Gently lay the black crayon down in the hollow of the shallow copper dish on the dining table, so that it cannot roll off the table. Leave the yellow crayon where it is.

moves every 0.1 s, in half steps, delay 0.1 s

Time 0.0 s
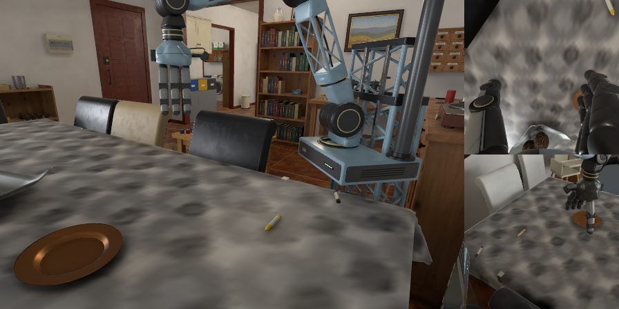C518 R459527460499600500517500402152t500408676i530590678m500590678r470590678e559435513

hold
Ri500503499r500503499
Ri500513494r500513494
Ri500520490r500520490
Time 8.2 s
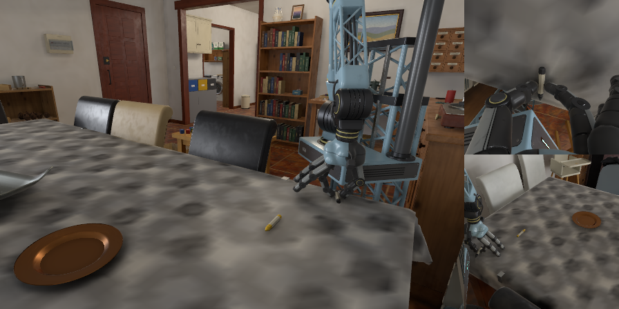C518 R584592444502599510403500525010t500481676i530624657m500515678r470625657e589427500

Rt500503499i500498502m500496498r500498502
Rt500504498i500495504m500494497r500493506
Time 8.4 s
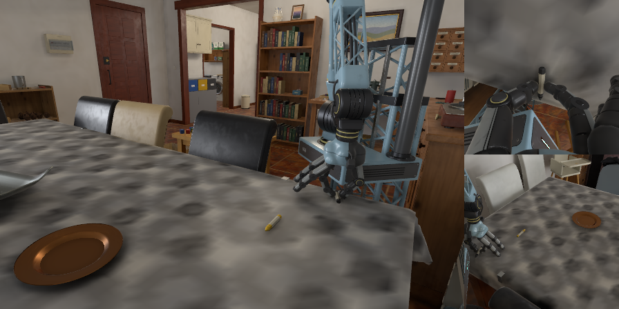C518 R584592444502599510403500525009t500482676i530624657m500514679r470625657e589427500

R498502501t500505498i500493506m500493497r500493506
R498494501i500492506r500492506
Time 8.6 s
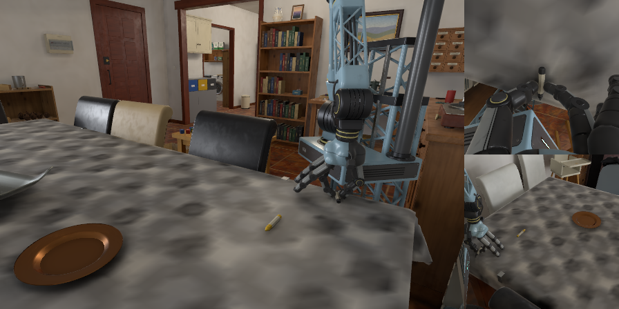C518 R584592444502599510403500525008t500482676i530622659m500513678r470621660e589427500

R500484500i500493505r500492506
R499470498i500493505r500492506
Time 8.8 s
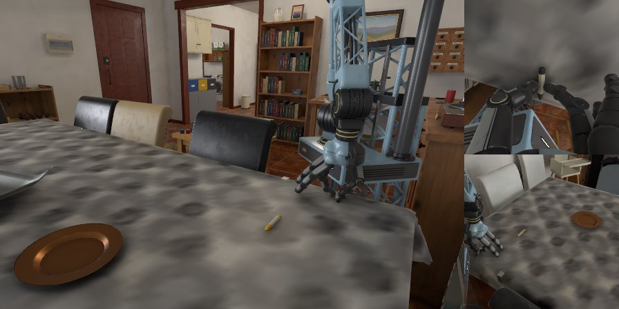C518 R584591444502599510403500525008t500482676i530617663m500513678r470617663e590427501

R495460497i500494504r500492505
R489456496i500495504r500493504
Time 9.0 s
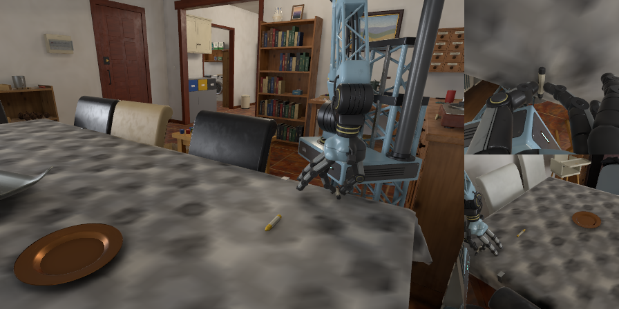C518 R584588444502599510403499525008t500482676i530613666m500513678r470612667e593426503

R485458494i500495504r500495503
R489474496i500495503
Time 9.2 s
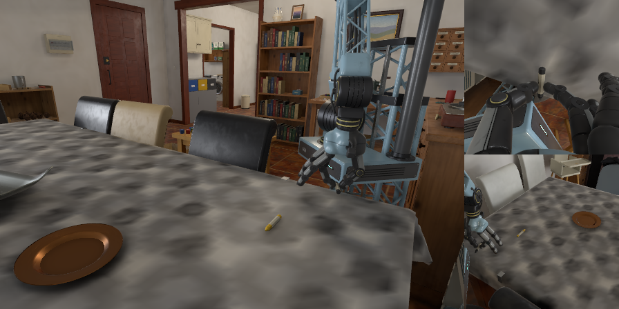C518 R583583444502600510403499525008t500482676i530610668m500513678r470607670e599425506

R496490498
hold
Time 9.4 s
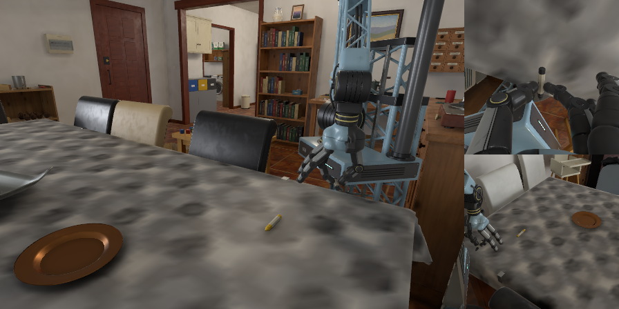C518 R582581444502600510403499525008t500482676i530607670m500513678r470606670e602424508

hold
R480496491
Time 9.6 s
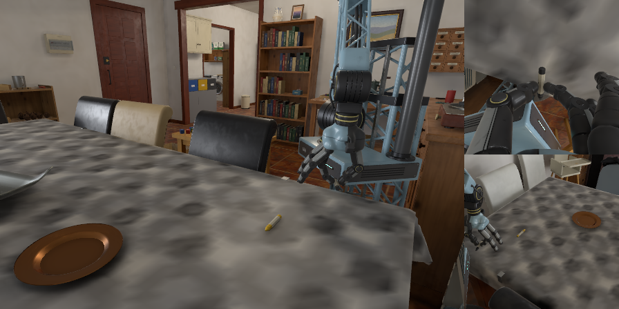C518 R582581443502599510403499525008t500482676i530605670m500513678r470606671e602424508

R456492481
R428488471500498500500
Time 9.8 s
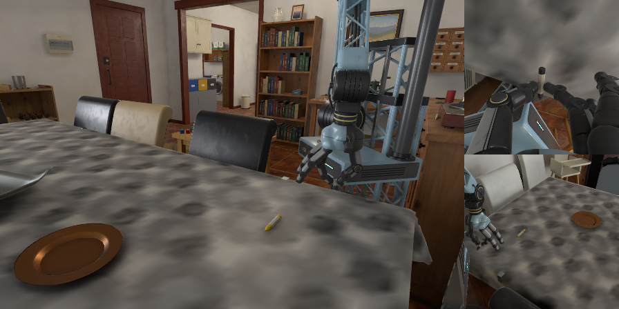C518 R579580442502599510403499525008t500482676i530605670m500513678r470606671e601424508

R410486463500496500500
R402488459
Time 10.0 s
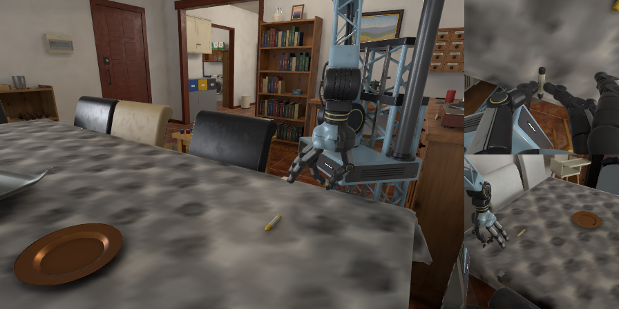C518 R571579439502599510403500524008t500482676i530605670m500513678r470606671e596425507

R401492457500498503500
R401492457498496504500
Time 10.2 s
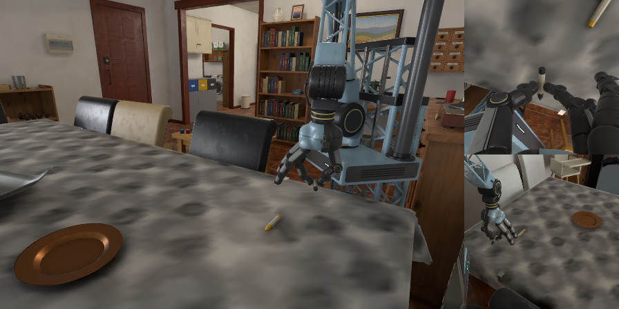C518 R560577434503599510403500523008t500482676i530605670m500513678r470606671e589426504

R401494457
R402494459498496504500e431522482
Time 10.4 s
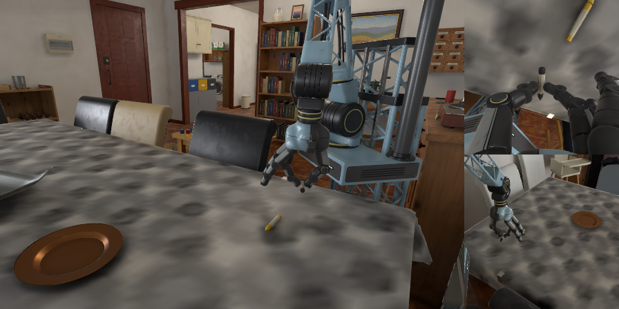C518 R549577430502600510402499521008t500482676i530605670m500513678r470606671e581428502

R401496457
R399498459498498504500
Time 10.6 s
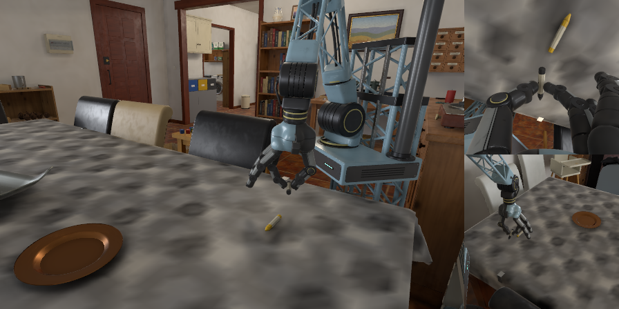C518 R539576425501600509402499520008t500482676i530605670m500513678r470606671e574431500

R401500457497496505500
R402498459498496507500
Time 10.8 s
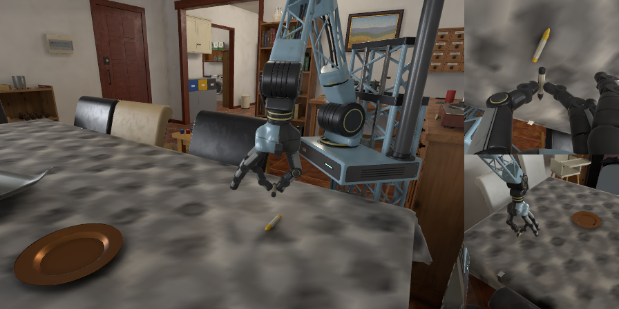C518 R527576421500600509402498519008t500482676i530605670m500513678r470606671e566434497

R403498458498496507500
R402500456
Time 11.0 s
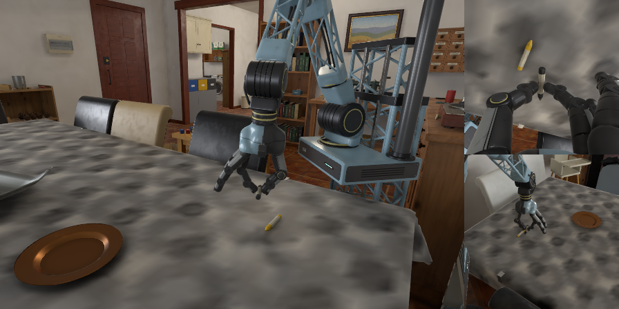C518 R517575417498600508402496518008t500482676i530605670m500513678r470606671e560437495

R401500457497498505500e441538478
R401502457497496505500e442540480
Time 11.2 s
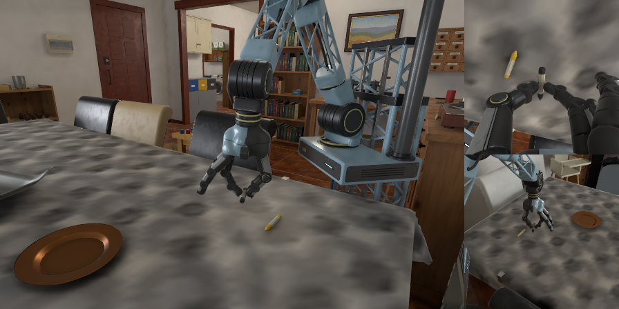C518 R506575412497600508402495517008t500482676i530605670m500513678r470606671e554441492

R402502459497496505500e445542477
R403504458497496505500e448542475
